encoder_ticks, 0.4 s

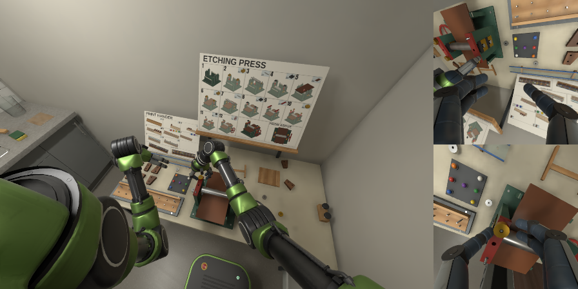R joints -39 33 64 39 -89 101, 494 209 1056, -1 0 -100, 50 -86 0, 36, tips 0 -28 146, 12 25 147, -12 25 146. L joints 35 4 125 0 -100 -128, 458 402 1173, 32 -40 -86, 24 91 -34, 60, tips 0 39 145, 12 -38 146, -12 -37 146. Torso joints 832. Base. Camera 109 23 1833, 62 17 -77, 26 -97 0
1601,2421,2772,2497,1032,3199,36,0,-28,146,12,25,147,-12,25,146,2450,2093,3476,2049,907,594,60,0,39,145,12,-38,146,-12,-37,146,832,0,0,2048

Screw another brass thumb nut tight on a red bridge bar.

1591,2461,2703,2502,976,3081,33,0,-25,146,12,24,147,-12,25,146,2450,2092,3478,2049,907,595,60,0,39,145,12,-38,146,-12,-37,146,832,0,0,2048
